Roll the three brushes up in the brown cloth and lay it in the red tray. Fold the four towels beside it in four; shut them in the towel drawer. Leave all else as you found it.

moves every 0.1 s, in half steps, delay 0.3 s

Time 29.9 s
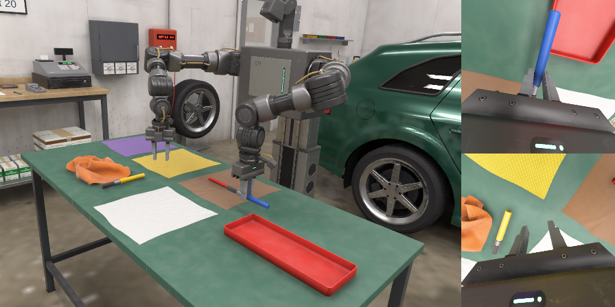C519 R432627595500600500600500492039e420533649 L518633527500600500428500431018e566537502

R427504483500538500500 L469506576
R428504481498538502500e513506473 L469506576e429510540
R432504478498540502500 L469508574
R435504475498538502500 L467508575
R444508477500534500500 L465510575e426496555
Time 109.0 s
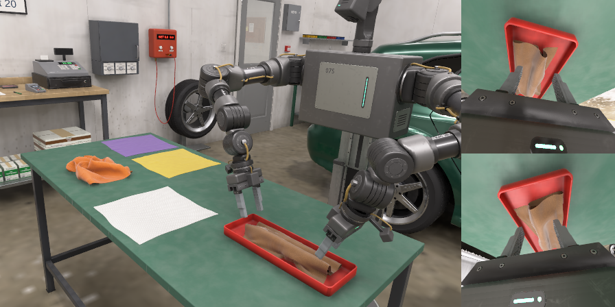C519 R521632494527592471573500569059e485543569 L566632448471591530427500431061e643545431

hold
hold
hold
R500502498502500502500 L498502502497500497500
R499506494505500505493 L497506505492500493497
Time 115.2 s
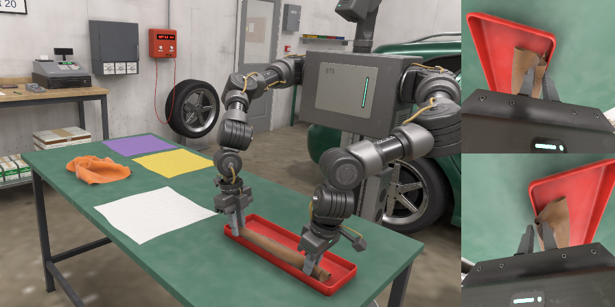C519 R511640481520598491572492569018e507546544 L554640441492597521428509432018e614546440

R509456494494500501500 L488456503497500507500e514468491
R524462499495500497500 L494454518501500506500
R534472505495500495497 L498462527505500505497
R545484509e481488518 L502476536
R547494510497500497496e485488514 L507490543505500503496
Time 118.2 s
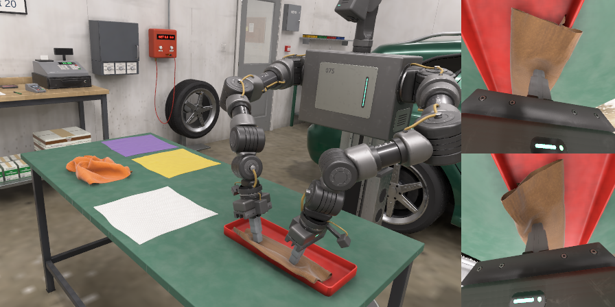C519 R525643475520595478573500569000e506550546 L546643453479596521427500431000e617551440

hold
R501504504 L503504503
R503504505 L505504505
R508504509 L510506508
R513504512 L513504512
R516504515 L518504517
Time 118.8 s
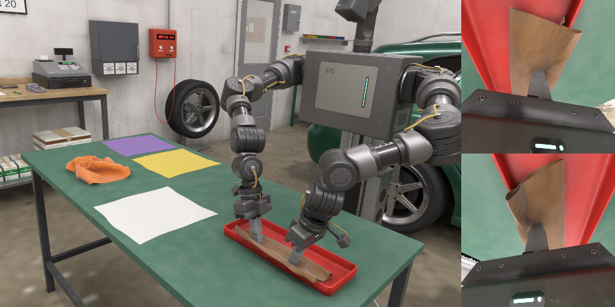C519 R525643475520595478573500569000e506550546 L546643453479596521427499431000e617551440

R518504519 L520504518
R519504521 L520504518
R521504520502500500500 L520504518
R519504521 L520504518
R521504520e493496506 L523504520e511498494
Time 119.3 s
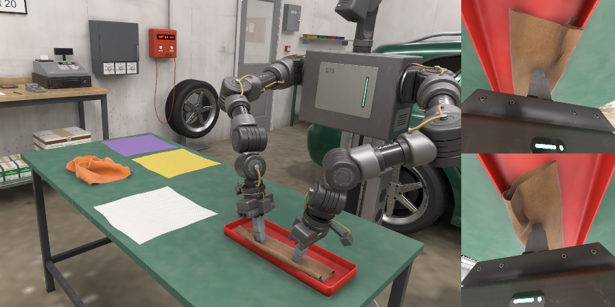C519 R528643478520595478573501569000e504550548 L549643455479596521427499431000e619551439

R518504519 L520504518
R516504515 L517504515
R510504510 L512506510
R506504507 L508506507
R503504505 L505504505
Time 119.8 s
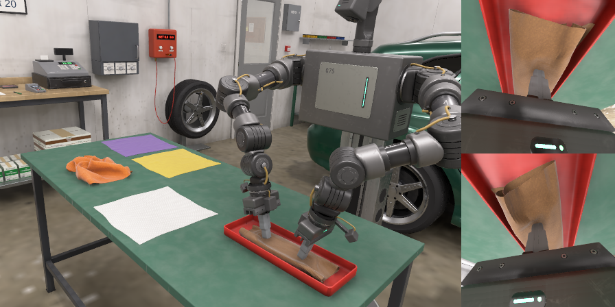C519 R533643482520596478573500569000e501549550 L554643460479596521427499431000e623551437

hold
hold
hold
R500502502 L502502500
R500496502500500500510 L502498500502500498510
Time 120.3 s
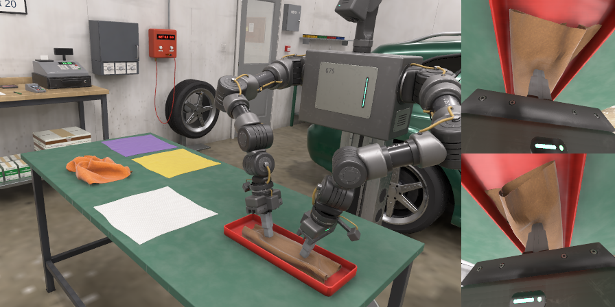C519 R534643483520596478573500569000e501550550 L555643461479596521427499431000e625551437

R498488502500500500507 L502488498500500498507
R494480501500500500509 L503478497500500500514
R489472504 L508470490500500502500
R482470510500500498516 L517470484502500502516
R475476516497500497500 L524476476503500503500
R467484519497500497505 L527486472505500503505
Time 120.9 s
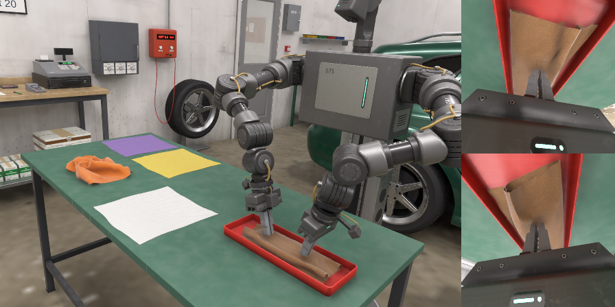C519 R533641484520596479573500569004e500548551 L556641461480596521427500431004e625550436

R464490522497500497500 L530492469505500503500
R465494520497500497500 L531496471503500503503
R471498518497500497500 L529498475
R477500515498500498503 L524500480502500502500
R484500512 L515498486
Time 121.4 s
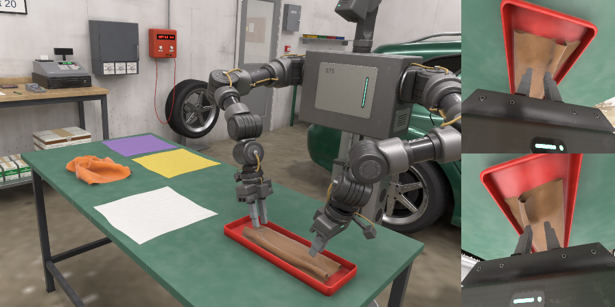C519 R526636488523595476573500569025e492545558 L562636454477594524427500431027e635547433

R490500508 L509500492
R495500503 L503500495
hold
L502500500
hold
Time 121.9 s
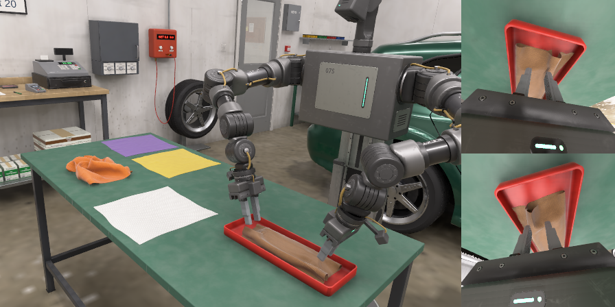C519 R522636491523594475573500569028e489545562 L566636450476594525427500431027e639547432

hold
R500502502 L500502502498500498500
R502506502502500502500 L498506502497500497500
R505514503505500505500 L498514502495500495500
R509520504508500509500 L497520503490500492500
R509526504513500512500 L499528504487500488500
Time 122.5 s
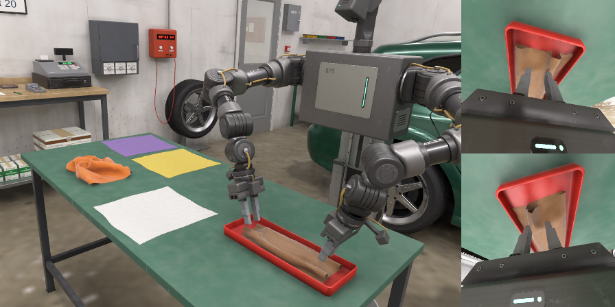C519 R522636491523594476573500569028e489545562 L566636450477594524427500431027e639547432

R509528502513500514500e536498457 L497530505487500486500
R506532501516500515500 L498532502487500486500
R504532499513500514500 L498532500485500487500
R502530500513500512500 L498530500485500489500
R500526500510500510500 L498524502490500490500
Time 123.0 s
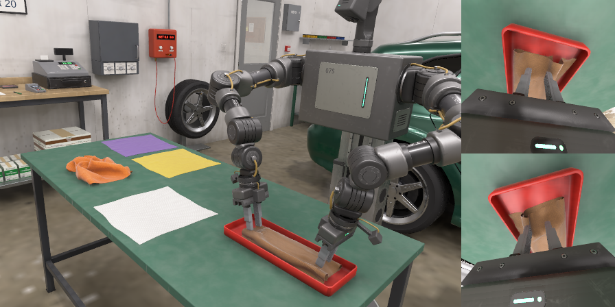C519 R524643492514598485573500569028e496546554 L566643451486598515427500431027e630549434

R500520500508500509500 L500518502492500491500e472500510
R500512502505500505500 L502512502
R500506502503500503500
L500502500
hold
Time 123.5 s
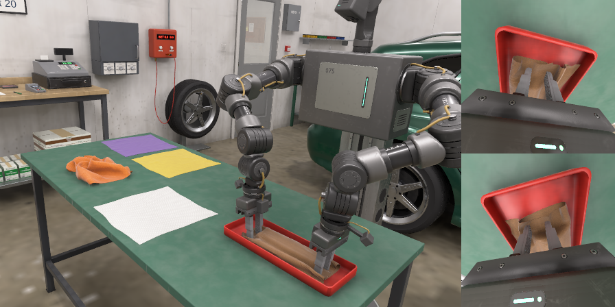C519 R524648491507600493573500569028e503548548 L565648451493600507428500431027e623550437

L500502500500500498500
R500502500500500500493 L500502500500500498494
hold
hold
hold
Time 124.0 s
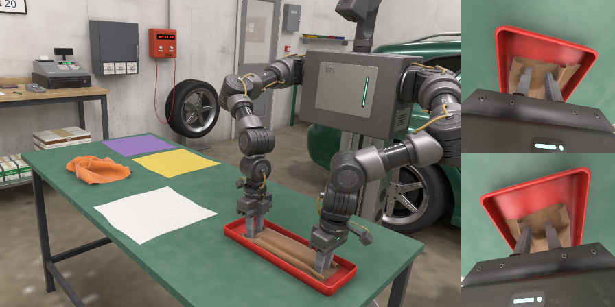C519 R524648492506600494573500569024e504548547 L565648451494600506428500431027e622550437

R500502500500500500496 L500502500500500500495
hold
hold
hold
R500502500500500500494 L502502500500500500495
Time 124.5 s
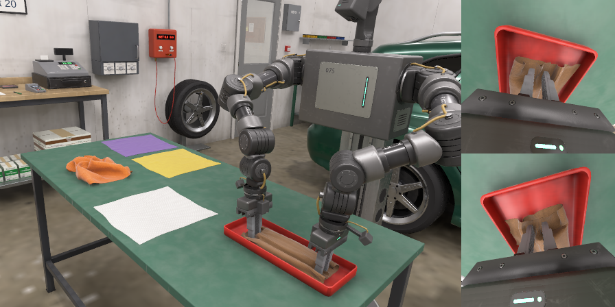C519 R524648491506600493573500569017e504548547 L565648451494600506428500431016e622550437

hold
hold
hold
R500502500500500498494 L500502502502500500494
R500502500500500498494 L500502502502500500494
L500504500500500500495
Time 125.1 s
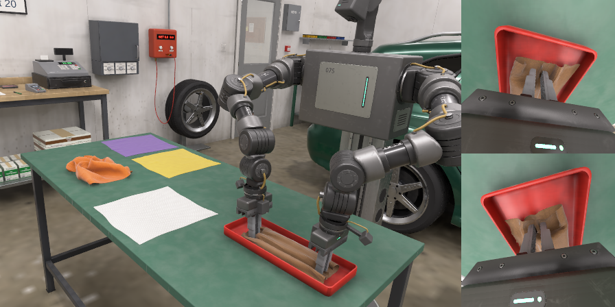C519 R524648491505600493573501569011e504548547 L565648451494600506428500431012e622550437

hold
hold
hold
hold
hold
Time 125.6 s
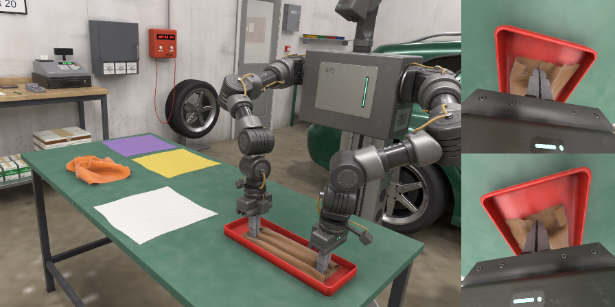C519 R524648491506600493573500569002e504548547 L565648451494600506428500431002e622550437

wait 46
R498502498502500500509 L498502498502500500510
R495502495503500497518 L495502497504500499517
R492500493 L492502493503500497500
R492500491503500497507 L492500493503500497506
R492500493503500495500 L492500493503500495500
R492500491505500495506 L494500493505500495506
R492500493505500495500 L495498495507500494500
R494498493507500494500 L495498497507500494500
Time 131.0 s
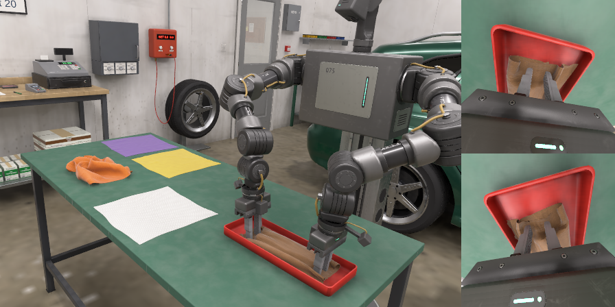C519 R523648490507600495573498569026e506548546 L564648450495600508428502431024e620550438

R497500497505500495500 L498500498505500493500
R498504498505500497500 L498504500
R500508500 L498506500499502496500
R500508500504500499500 L498508500499500496500
hold
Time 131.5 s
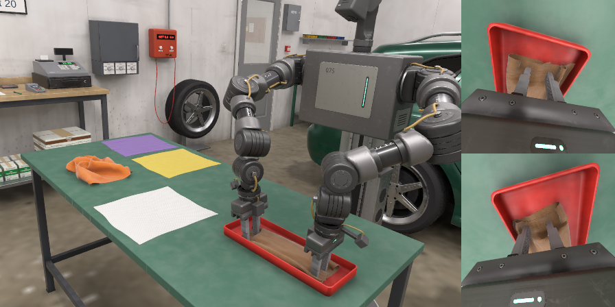C519 R521648489512599500572491568032e510549543 L563648449501599512428509431030e616550440

R500508500502500500493 L500508500502500498493
R502510502 L502508502
R502510502502500500490 L503508503502500500490
R505508505 L505508505500500500497
R508508507502498498493 L505508505500500500497
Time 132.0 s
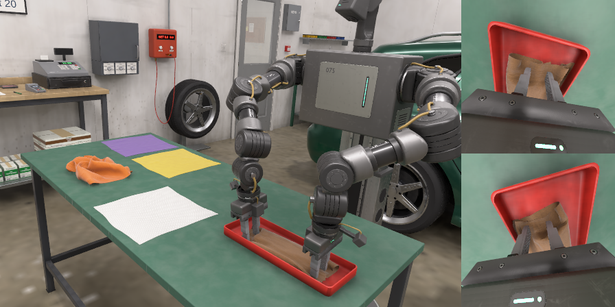C519 R521648489512599502573490568027e511549542 L563648449503599512428510431023e614550441

R508508507
R505508505500500498496 L505508503502500500490
R505508505 L505508505
R505506505502500500494 L507506505502500498495
R508506507502500500494 L508506507502500498495
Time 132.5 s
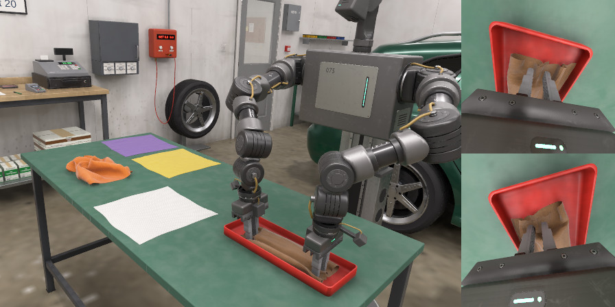C519 R522648490512599502572490569015e511549542 L563648450502599511428509431018e615550440

R508506507502500498495 L510508506
R505506505500500498500
hold
R502506502 L502508502500500500490
hold
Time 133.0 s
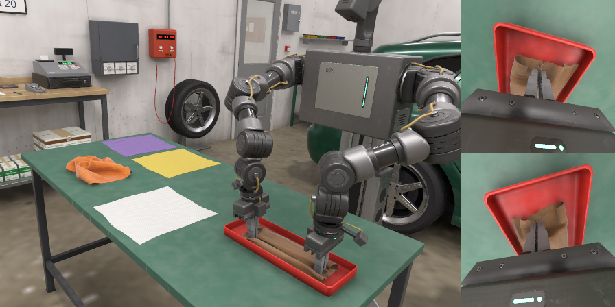C519 R523648490512599502572490568002e510549543 L564648451502599512428510431005e616550440

hold
hold
hold
hold
R500504500498500498500 L502506502
R500500500493500495500 L502502502
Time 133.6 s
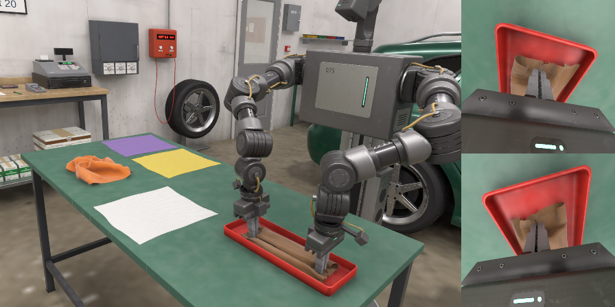C519 R523648491512599502572490568002e509549543 L565648451502599512428510431003e616550440

R498494498486502491500 L502500502
R498488498479502488500 L502500502
R495484497475502487500 L502500502
R496482499472502486500
R498482498474502483500
R500484498473502481500
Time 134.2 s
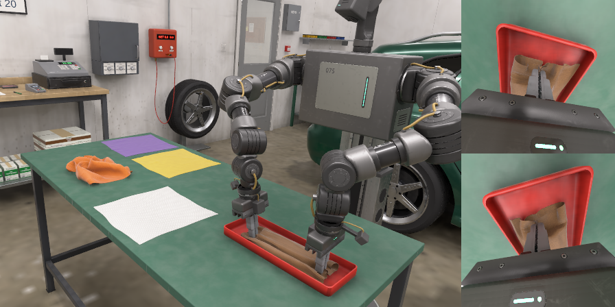C519 R523647491517598494572492569002e503549548 L565647451502599512428510431002e617550439

R500486498475500481500 L500502500
R498486500475500481500
R500486500476500483500e466520561
R500486500476502483500e471518553
R500492500483500485500
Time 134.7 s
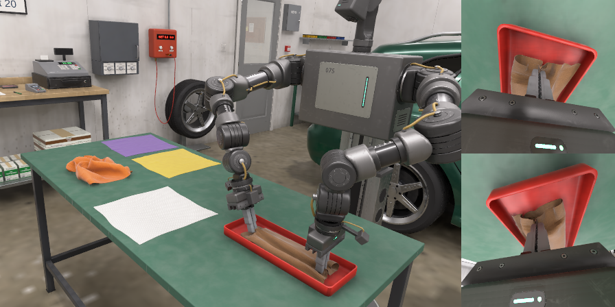C519 R522643490531591471572498569002e488553566 L565647451502599512428510431002e617549439

R498496502488500490500
hold
hold
hold
R502500500 L502500500502500502500
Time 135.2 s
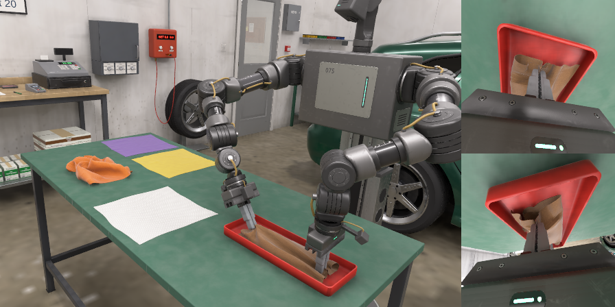C519 R522641490540581458573500569002e483557575 L565647451502599512428510431002e617549439

L502498500506500507500
R502498502 L502492500509500514500
R505496503 L502488500512498520500
R505494505 L502484500514498526500
R508494507 L502482500516498527500
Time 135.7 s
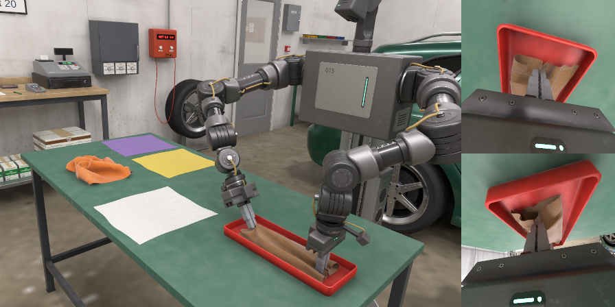C519 R523641490540581457573500569002e483557575 L565647451498599515427509432002e620550438

R508492509 L502482502518498527500
R508492509 L502482502518498525500
R506492509 L503480503520500524500
R508494507 L503480503520500524500
R505494505 L503480503520500524500
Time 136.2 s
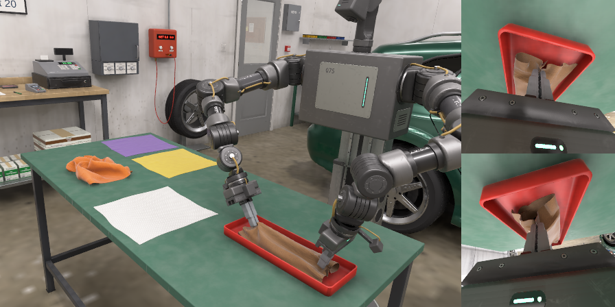C519 R524639492540581457573500569002e483556576 L565643451480594526427503431002e634551434

R505496505 L505482505519498522500
R503496503 L503484503514498517500e538504498
R503498503 L502490502508500510500e520496498
L500494500e506498499
L500498500502500502500e502500500
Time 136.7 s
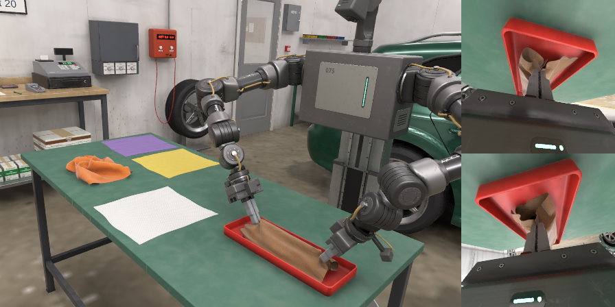C519 R526638493540581457573500569002e482556578 L566639452462583540428500431002e648554432

hold
hold
hold
R500500498503500503500 L500500500498500498500
R498502498506500507500 L500502500495500495500
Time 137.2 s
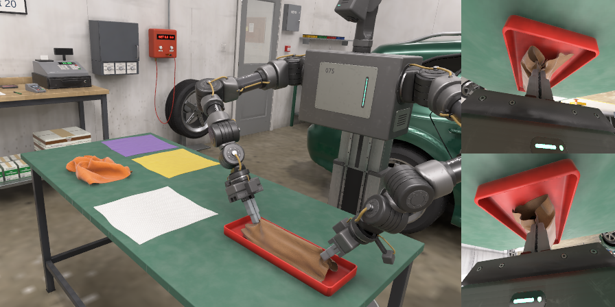C519 R526638493540581457573500569002e482556578 L566638452459581543427500431002e650553432

R495504495513500512500 L498504500487500488500
R492506493520500518500 L498508498482500483500
R492506490523500522500 L497512497479500478500
R490506490526500525500 L498514498476500476500
R490510492526500525500 L497514497474500475500
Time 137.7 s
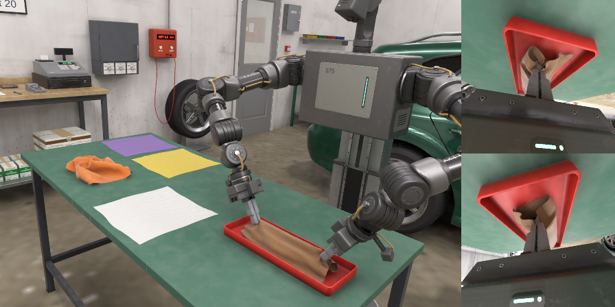C519 R525638493536585462573500569002e483554575 L566638452463585538428500431002e649553432

R490508490526500525500 L495514497472500475500
R490512492526500525500 L497514497475500477500
R490510490524500524500 L497512497479500480500
R492510493518500519500 L500510498484500485500
R497506495511500512512 L500508498490500490500
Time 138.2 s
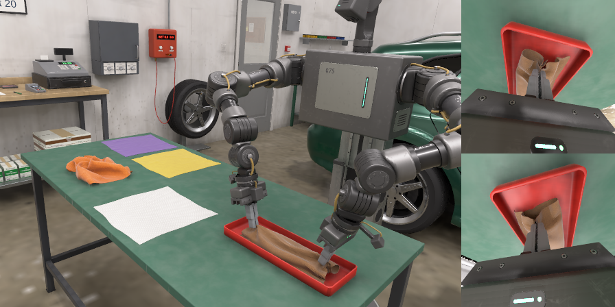C519 R523640490518597481573500569002e493547558 L565642451481596520428500431002e636549433

hold
L498500500
hold
hold
hold
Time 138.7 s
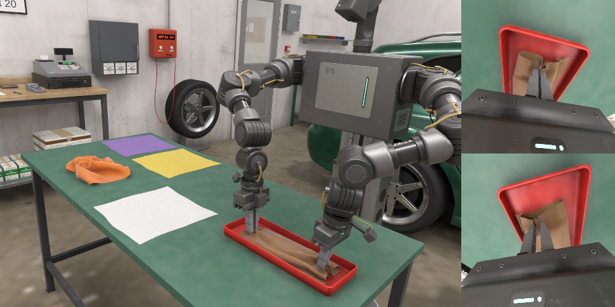C519 R521642489507599493573500569014e503545547 L565644451490599510428500431002e626548436

hold
R498500498
R493500495
R488498490500500502500
R484498485
R482496481502500502500
R482498481
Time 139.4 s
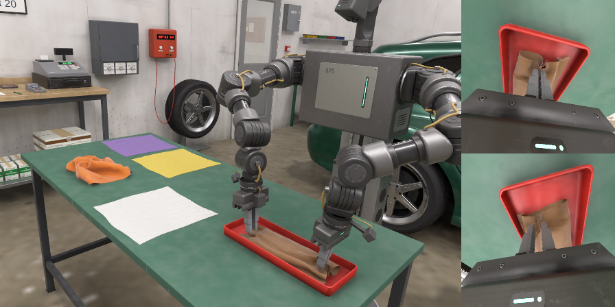C519 R520642488507599492573500569014e503545547 L565644451490599510428500431002e626548436

R484498485
R490500492
R497498497
R502496502500500502506
R506494507
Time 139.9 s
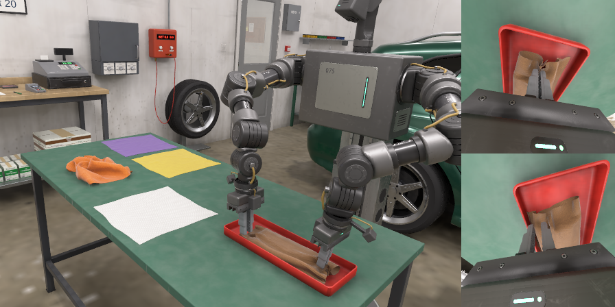C519 R517642485507600494573500569014e507545544 L565644451490599510428500431002e626548436

R510494510500500500513
R511498512500500500500e492490502
R511502512500500500503
R510508508502500502500
R508512507
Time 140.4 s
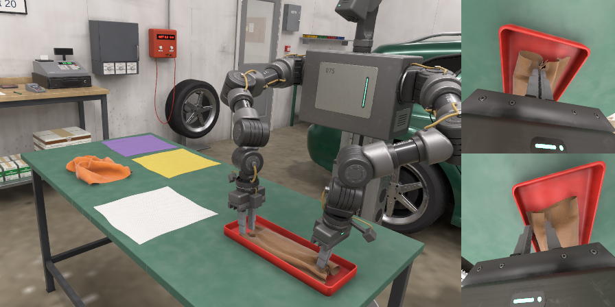C519 R518641486506600494573500569027e506545545 L565644451490599510428500431002e626548436

R503516503502500502500
R500518502502500500500
R500520500
R500520500503500497500
R500518500
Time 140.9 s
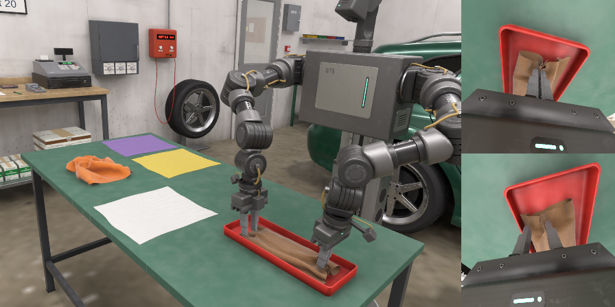C519 R519643487505600495573500569030e507545544 L565644451490599510428500431002e626548436

R500516500502500498500
R500514502
R500510502
hold
R500500500502500500500
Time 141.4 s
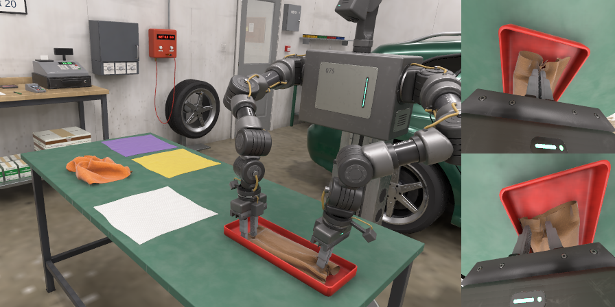C519 R519648487507600497572497569030e509549543 L565644451490599510428500431002e626548436

hold
hold
hold
R502502502500500500494
R503504503500500500490
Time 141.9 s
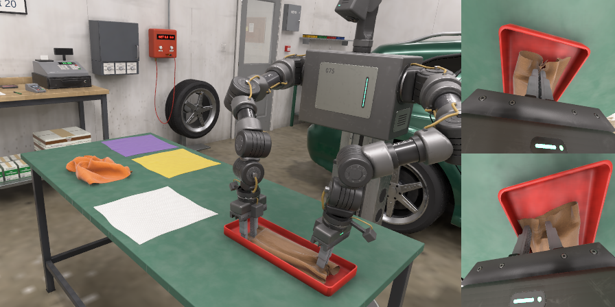C519 R519648487507600498572496569030e510549543 L565644451490599510428500431002e626548436

R505504503500500500490
R503504505500500500490
R505504505500500498496
R505504505500500498490
R505504505
R503504505500500500495
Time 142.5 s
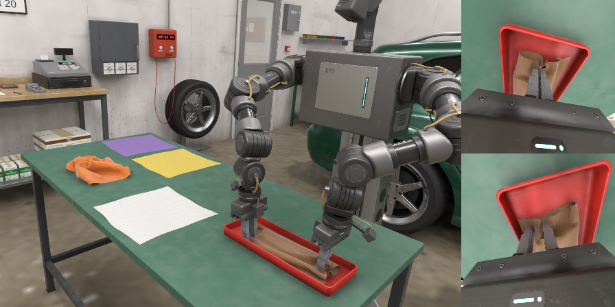C519 R520649488507600497572497569020e509549543 L565644451490599510428500431002e626548436

R506504507500500500495
R506504507
hold
hold
hold
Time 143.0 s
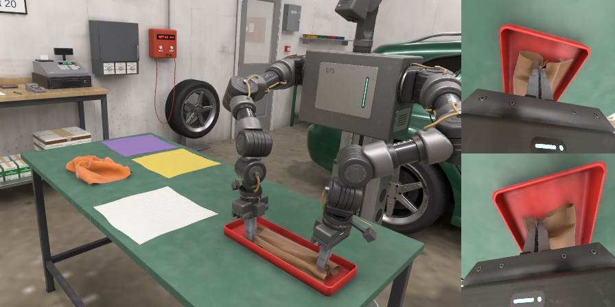C519 R521648489507600497572497569003e508549544 L565644451490599510428500431002e626548436

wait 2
R503502503500500498500
R503498503495500495500 L500498500502500502500
R503494503487500488500 L498498498505500505500
R500490502482500483500 L498496498508500509500
R501486504480500482500 L498494498513500512500
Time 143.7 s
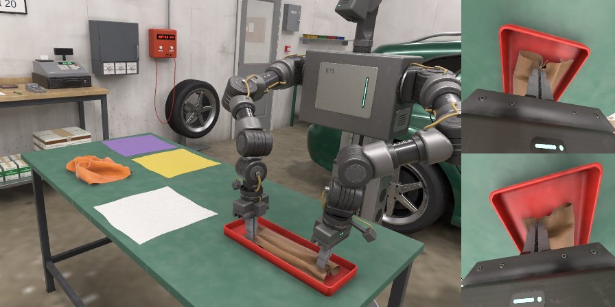C519 R522648489508600497572497569003e508549544 L565644451490599510428500431002e626548436

R503482503477502480500 L495492497516500515500
R505480503475502481500 L497494495516500517500
R503480503475500481500 L497494497516500517500
R503480503475500481500 L497494497516500515500
R501482504478500482500 L497494497513500512500
